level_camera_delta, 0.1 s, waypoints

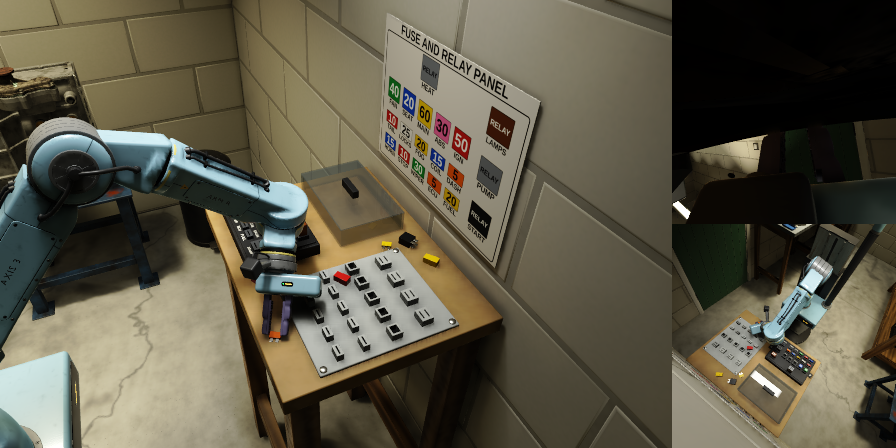R -107 645 532, -7 64 -77, 100 0 -9, 17. Base. Camera 1509, 0 63 78, 100 0 0

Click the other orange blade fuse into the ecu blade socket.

R498488501501501500483 B501500500
